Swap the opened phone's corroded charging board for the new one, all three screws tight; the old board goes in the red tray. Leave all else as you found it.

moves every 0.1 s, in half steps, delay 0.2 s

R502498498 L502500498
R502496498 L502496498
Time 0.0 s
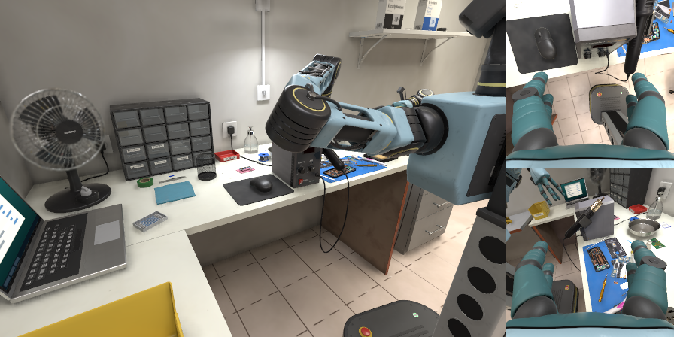C523 R638557528410528467471518594112t519434631i519566631m481566631r481434631e721568481 L546556454499592538596490525112t519566631i519434631m481434631r481566631e518523365

R502488498e498490500 L500488498e498490502
R500478498e498478500 L500476498e500478502
R500464498e498462500 L500464498e500462500
R500450498e500450500 L502450498e500452502
R502438498e498444502 L502438498e496450506
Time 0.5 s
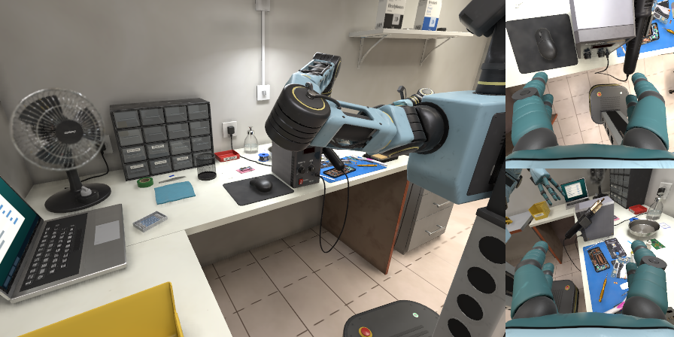C523 R638555528410528467471518594112t519434631i519566631m481566631r481434631e721565481 L546554454499592538596490525112t519566631i519434631m481434631r481566631e517521365

R502432498e498440504 L502432498e497450508
R502436498e498444502 L502436498e494452506
R502440498e498444502 L500440498e496450504
R502442498e498444500 L500444498e498448502
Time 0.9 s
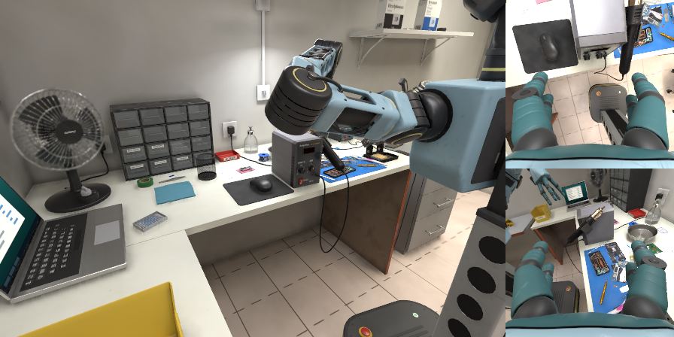C523 R638547528410528467471518594112t519434631i519566631m481566631r481434631e721558482 L546545454499592538596490525112t519566631i519434631m481434631r481566631e517514365

R500442498e498442500 L500442498e498444502
R500440498e498440500 L502442498e498442502
R500440498e498440500 L502440498e500440502
R502438498e498440502 L502440498e498442502
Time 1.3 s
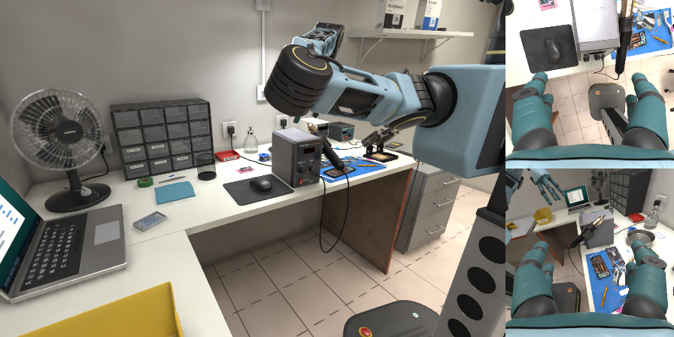C523 R638538528410528467471518594112t519434631i519566631m481566631r481434631e721549482 L546536454499592538596490525112t519566631i519434631m481434631r481566631e517506366

R502442498e498442500 L502442498e500442500
R502442498e498442500 L500442498e500442500
R502442498e498442500 L500442498e500442500
R502440498e498440502 L500440498e498444502
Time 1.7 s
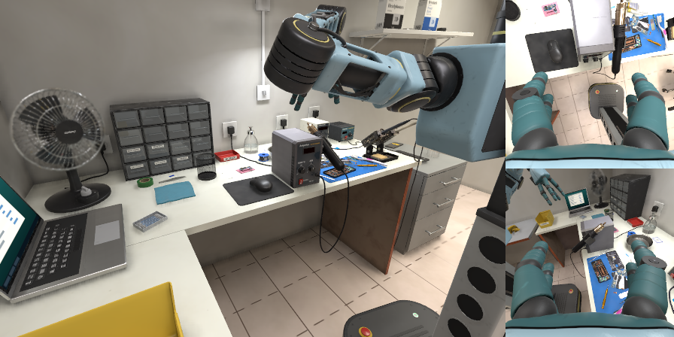C523 R638527528410528467471518594112t519434631i519566631m481566631r481434631e721538482 L546526454499592538596490525112t519566631i519434631m481434631r481566631e517494366

R502440498e498440502 L502440498e498444502
R502440498e498442502 L502440498e498444502
R500442498e498444502 L502442498e500444502
R500448498e498448500 L502448498e500448500
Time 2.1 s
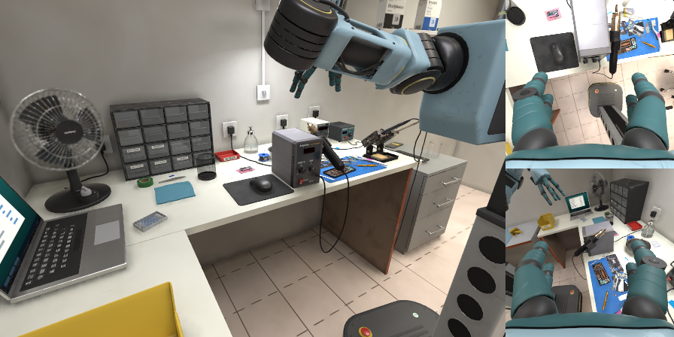C523 R638519528410528467471518594112t519434631i519566631m481566631r481434631e721531482 L546518455499592538596490525112t519566631i519434631m481434631r481566631e517487366

R500448498e498448500 L500448498e500450500
R502448498e498448500 L500450498e498450500
R502452498e500448498 L500454496e502444498
R502462498e500454498 L502462496e502448496
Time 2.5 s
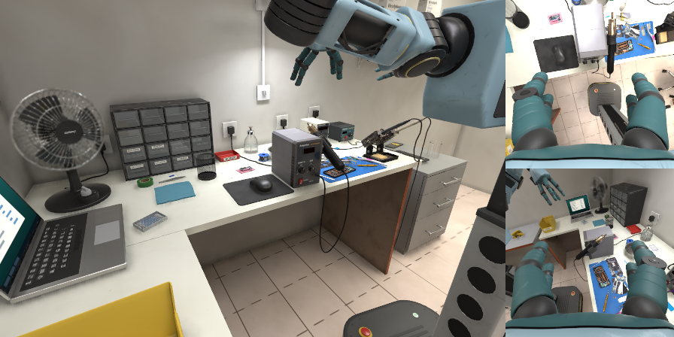C523 R638510528410528467471518594112t519434631i519566631m481566631r481434631e721522482 L546509455499592538596490525112t519566631i519434631m481434631r481566631e517479366

R502476498 Le502464496
hold
L502494498
hold
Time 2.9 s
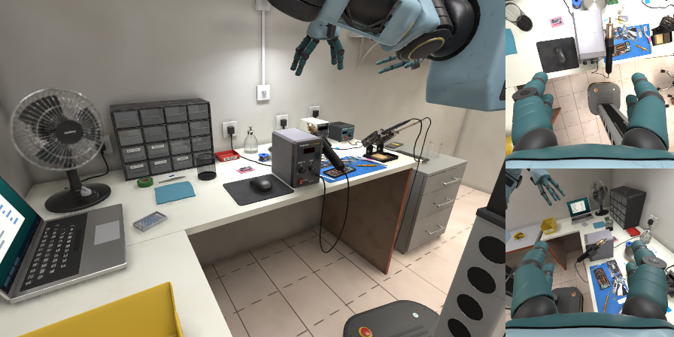C523 R638504528410528467471518594112t519434631i519566631m481566631r481434631e721515481 L546503454499592538596490525112t519566631i519434631m481434631r481566631e517470365

hold
hold
hold
L500498498
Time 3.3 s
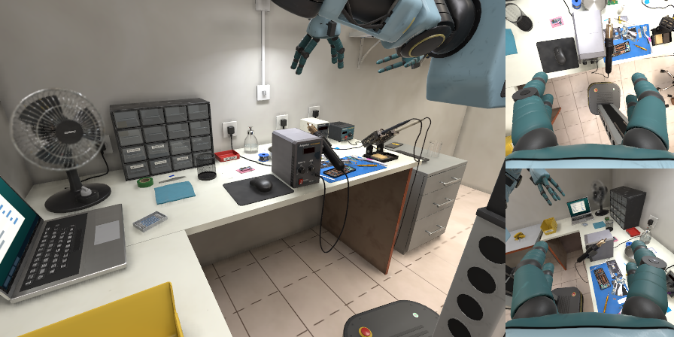C523 R638504528410528467471518594112t519434631i519566631m481566631r481434631e721514481 L546502455499592538596490525112t519566631i519434631m481434631r481566631e517470365

L498498502504504504500
L495496512509512507500
L491492523513520513500
L486488535519530521500
L481484547524540531500
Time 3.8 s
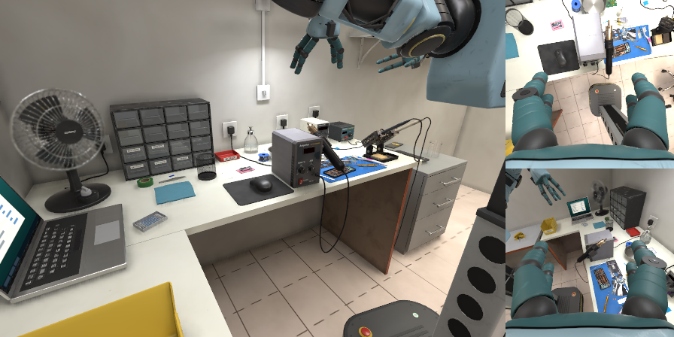C523 R638504528410528467471518594112t519434631i519566631m481566631r481434631e721514481 L545502456498591541598493520112t519566631i519434631m481434631r481566631e517470365

L478478560531548540500
L474470568535558550500
L473462576540566562500
L473454582543572573500
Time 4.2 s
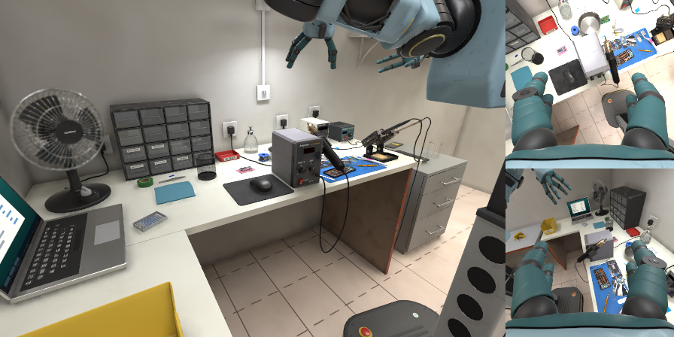C523 R638504528410528467471518594112t519434631i519566631m481566631r481434631e721514481 L541499465494583555599510496112t519566631i519434631m481434631r481566631e516472367

L476444586546578589500
L480434586547582603500
L487424583550584619500
L497418580551584635500
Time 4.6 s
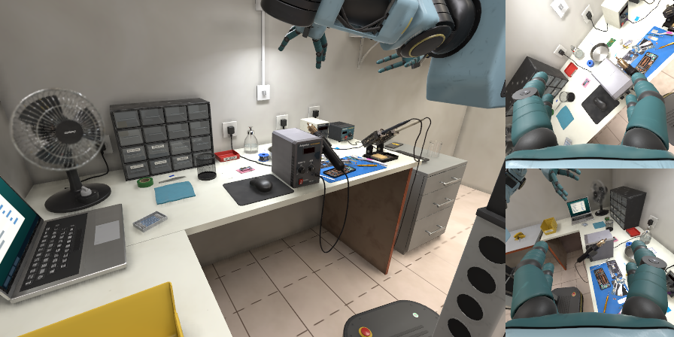C523 R638504528410528467472518594112t519434631i519566631m481566631r481434631e721514481 L537492478489567573582548469112t519566631i519434631m481434631r481566631e515473368

L511412573552584651500e493514514
L524412565553580665500e491520519
L539412552554574679500e491522519
L557420540558568689500e491520521
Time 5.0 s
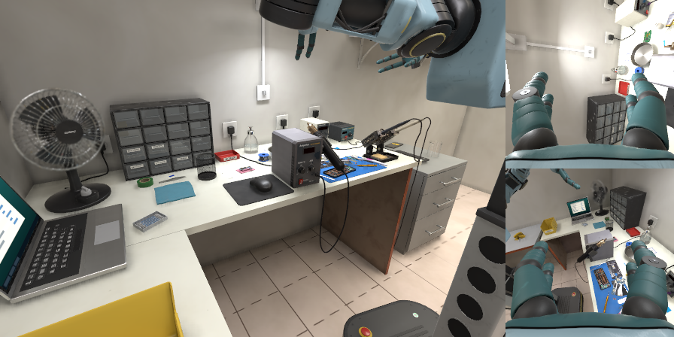C523 R638504528410528467472518594112t519434631i519566631m481566631r481434631e721514481 L537477493492531595498595468112t519566631i519434631m481434631r481566631e514475371

L574430525563560696500e491520521
L589446512567554704500e491520521
L602466497574550708500e491522523
L611486485582546711500
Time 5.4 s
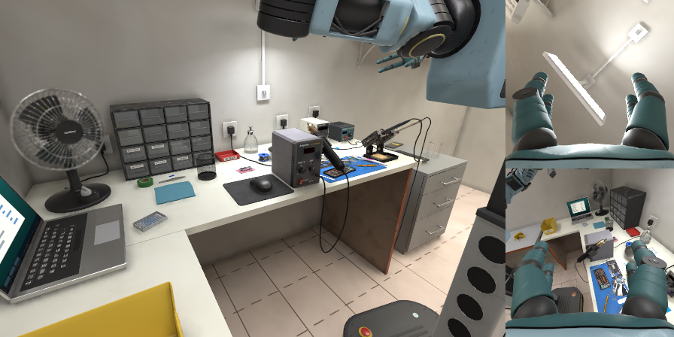C523 R638504528410528467471518594112t519434631i519566631m481566631r481434631e721514481 L547465498512499599411545511112t519566631i519434631m481434631r481566631e513478373

L618504472592542712500
L622524460604542716500
L619542450614542719500
L609564445624544718500
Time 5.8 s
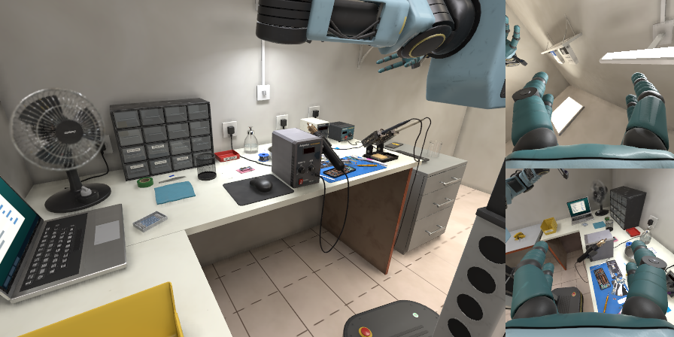C523 R638504528410528467471518594112t519434631i519566631m481566631r481434631e721514481 L566463495546487588433430525112t519566631i519434631m481434631r481566631e512481376

L589586444626548716500
L563606452626552708500
L532620462617554701500
L502624474609556689500
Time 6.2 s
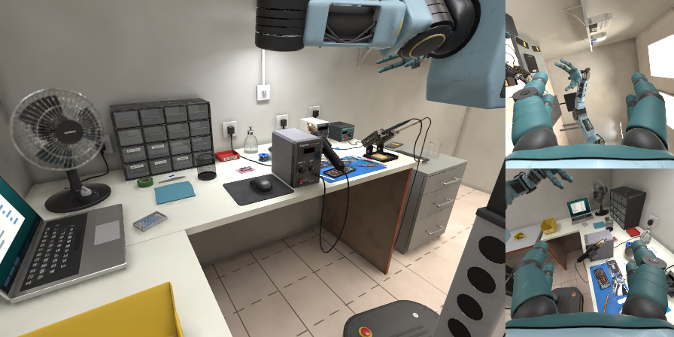C523 R638504528410528467471518594112t519434631i519566631m481566631r481434631e721514481 L582475487572506569540415465112t519566631i519434631m481434631r481566631e511483380

L477620485596556678500e495510520
L456608495583556665500e495508518
L440594502570554652500e495506518
L430578507557552639500e495508518
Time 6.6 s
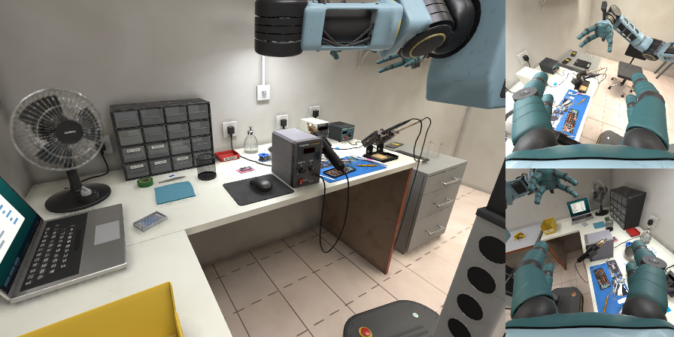C523 R638504528410528467471518594112t519434631i519566631m481566631r481434631e721514481 L582493484569538561567499425112t519566631i519434631m481434631r481566631e511485381

L428562509546546625500e497506518
L429546511535540610500
L435532510528532592500
L445522510521526577500
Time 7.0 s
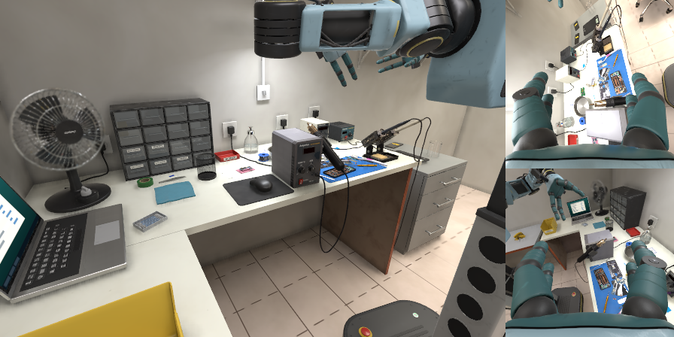C523 R638504528410528467472518594112t519434631i519566631m481566631r481434631e721514481 L570506485547563562520561423112t519566631i519434631m481434631r481566631e511486383

L456514507514518559500
L468506504509512542500
L482502501504506524500
hold
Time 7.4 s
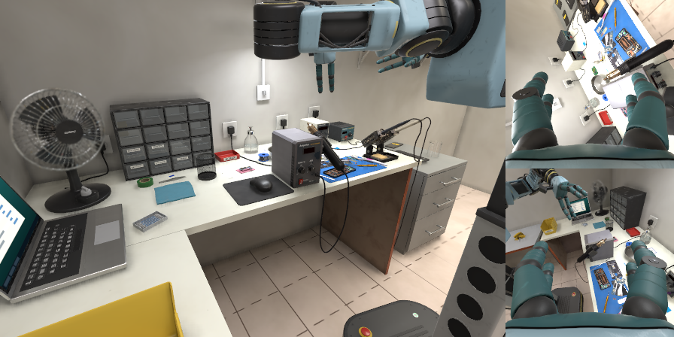C523 R638504528410528467471518594112t519434631i519566631m481566631r481434631e721514481 L561510487527571565479570432112t519566631i519434631m481434631r481566631e510486385

hold
hold
hold
hold
hold
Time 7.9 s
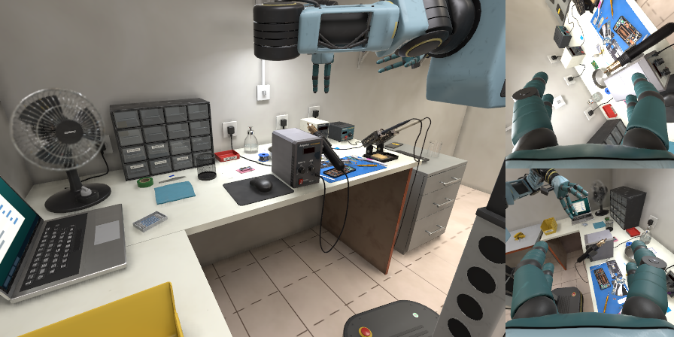C523 R638504528410528467471518594112t519434631i519566631m481566631r481434631e721514481 L559510487524572565475569432112t519566631i519434631m481434631r481566631e510486386

L502498496
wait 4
R493504492501500492500
R479516479502502476500
R461534460503508452500e511472509
R448558441507516429500e521454511
R449580425514528415500e529436512
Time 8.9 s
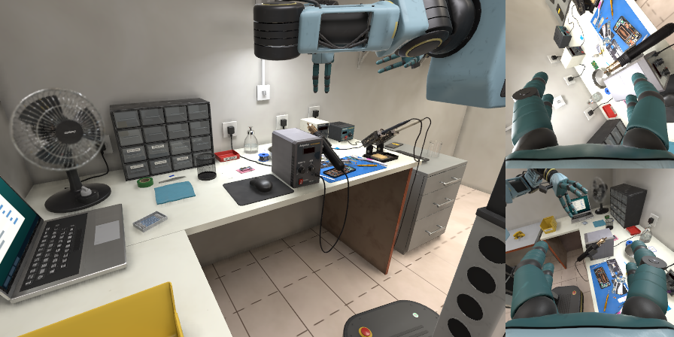C523 R636505526412534468473520594112t519434631i519566631m481566631r481434631e721513482 L559510487524572565475569432112t519566631i519434631m481434631r481566631e510486386

R462598416522538412500e535430508
R482606409529546422500e540424501
R502602404532546438500e544432493
R514586405529540458500e541438489
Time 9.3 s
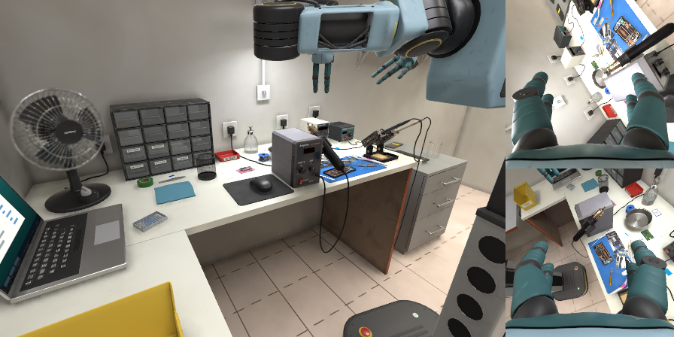C523 R628519516432572483497520598112t519434631i519566631m481566631r481434631e726502483 L559510487524572565475569432112t519566631i519434631m481434631r481566631e510486386

R520566410523532476500e537450486
R517546427513522489500e525464488
R513526451e519478491
R506512474502506498500
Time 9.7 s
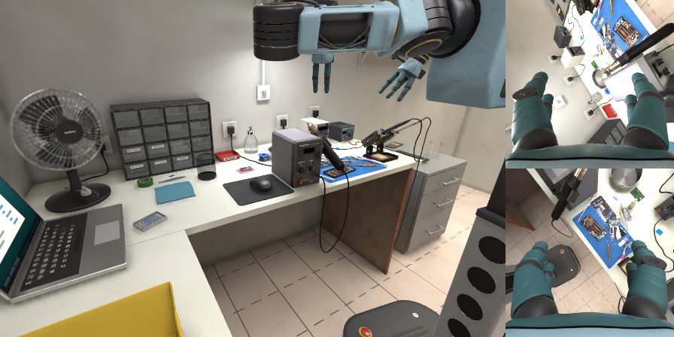C523 R630532504450586507520503598112t519434631i519566631m481566631r481434631e731495482 L559510487524572565475569432112t519566631i519434631m481434631r481566631e510486386

hold
hold
hold
hold
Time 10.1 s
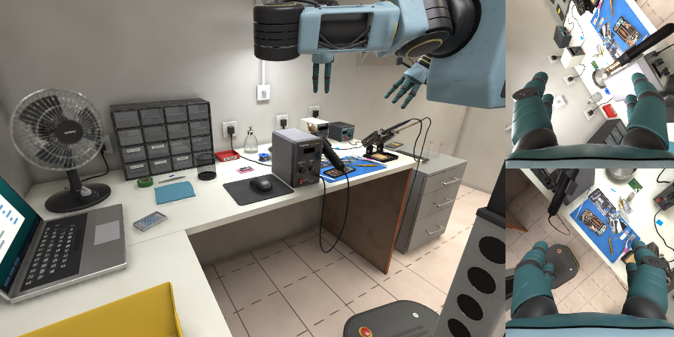C523 R631535498452587513525500597112t519434631i519566631m481566631r481434631e734492481 L559510487524572565475569432112t519566631i519434631m481434631r481566631e510486386

hold
hold
R502498498
R504498496
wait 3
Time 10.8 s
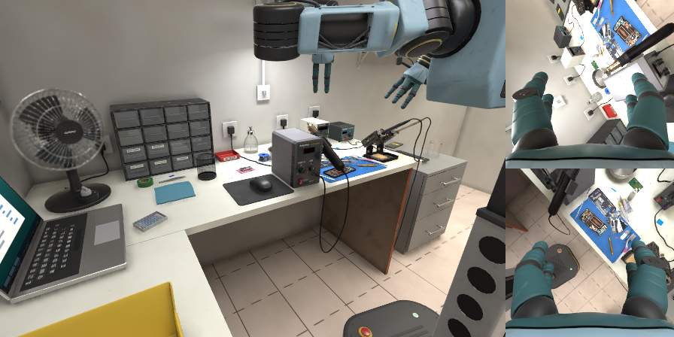C523 R631535498452587512525500597112t519434631i519566631m481566631r481434631e734492481 L559510487524572565475569432112t519566631i519434631m481434631r481566631e510486386

hold
B503498502
B512493510
B525485522
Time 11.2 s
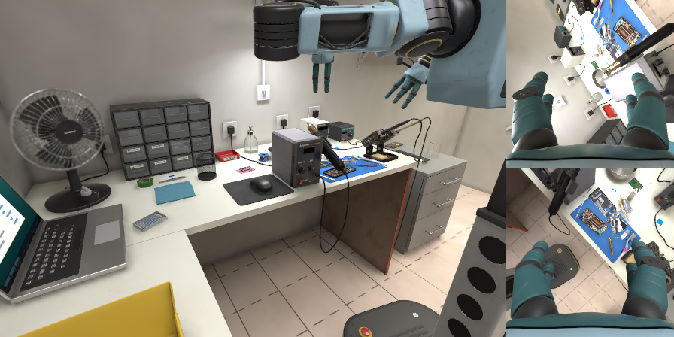C523 R632535497452587512525500597112t519434631i519566631m481566631r481434631e734492480 L559510487524572565475569432112t519566631i519434631m481434631r481566631e510486386

B537479533
B545474540
B548473541
B544475538
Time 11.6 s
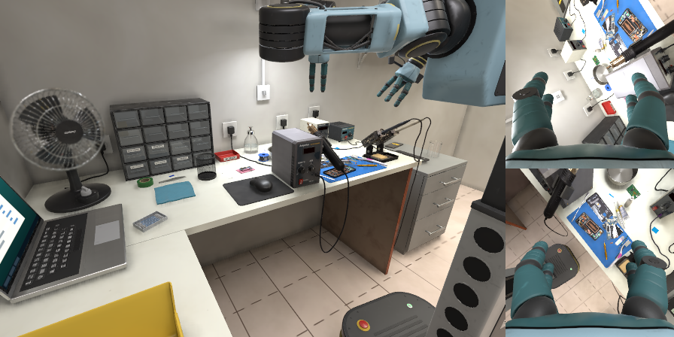C523 R626535511451587509517500599112t519434631i519566631m481566631r481434631e729492504 L555510495519572567481569430112t519566631i519434631m481434631r481566631e515487391

B535481530
B521488519
R499494486
hold
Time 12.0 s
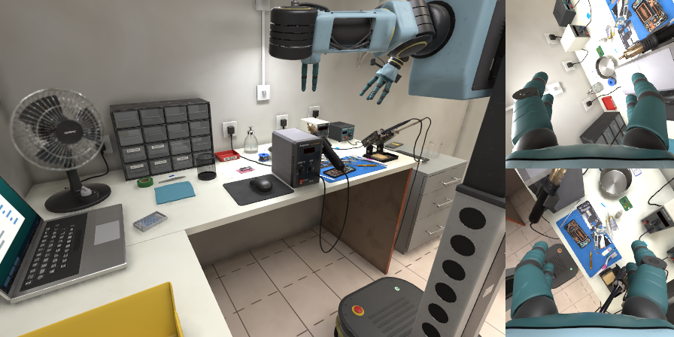C523 R620536528451587504509501600112t519434631i519566631m481566631r481434631e724492525 L550511505513573567487569428112t519566631i519434631m481434631r481566631e518486395

hold
hold
hold
hold
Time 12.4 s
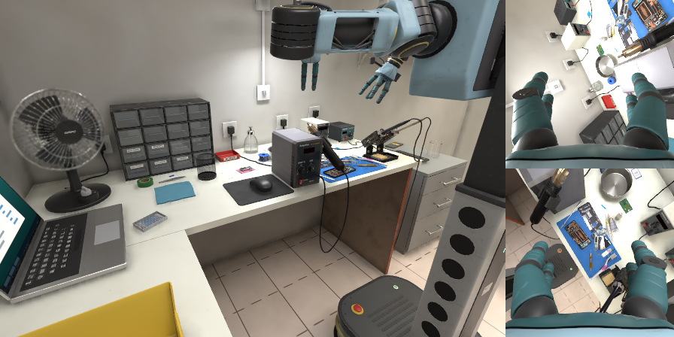C523 R619535526451587504508500600112t519434631i519566631m481566631r481434631e722492528 L550510503513572568487569429112t519566631i519434631m481434631r481566631e519486395

hold
hold
hold
hold
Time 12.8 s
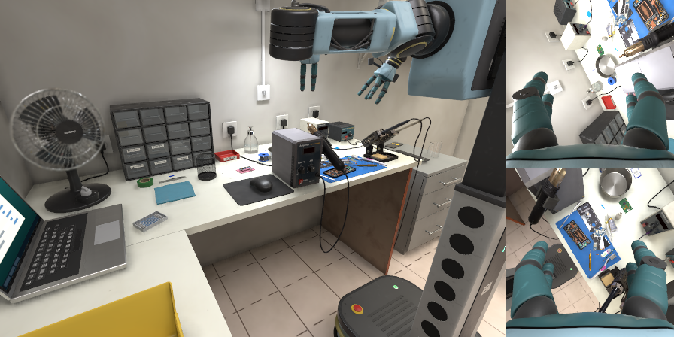C523 R619535527451587504508500600112t519434631i519566631m481566631r481434631e722492528 L550511504513572568487569429112t519566631i519434631m481434631r481566631e519487396

hold
R502518500500500498500t500503500i500497500m500497500r500503500
R504536498500500494500t500512500i500488500m500488500r500512500
R506550496499500492500t500512500
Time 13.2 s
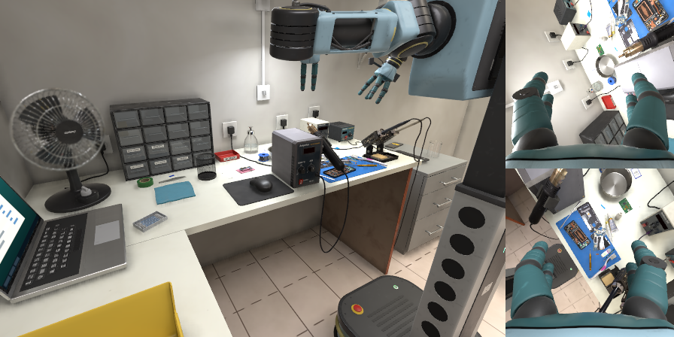C523 R619536527451587504508500600112t519435631i519565631m481565631r481435631e722492528 L550510504513572568487569429112t519566631i519434631m481434631r481566631e519486396

R506556498499500492500t500511500i500489500m500489500r500511500
R506558498499500492500t500511500i500489500m500490500r500511500
R504558498499500492500t500511500i500489500m500489500r500511500
R506558498499500492500t500511500i500489500m500489500r500511500
